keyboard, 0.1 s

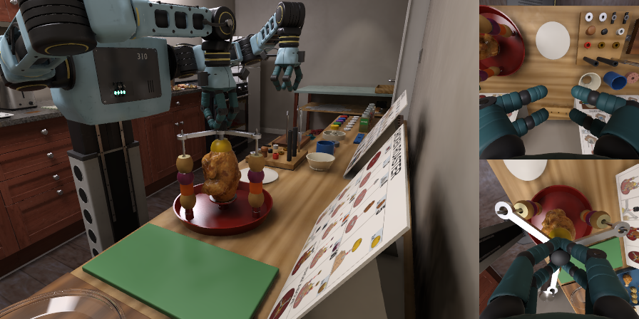R -51 150 685, 0 100 0, 63 0 -77, 0, tips 21 -2 130, 19 6 131, -19 10 129, -19 -5 131. L 146 106 897, 0 100 -1, 49 1 87, 28, tips 19 22 109, 19 -22 109, -19 -22 109, -19 22 109. Base. Camera 1197, -1 34 94, 100 2 0

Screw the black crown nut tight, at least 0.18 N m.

-
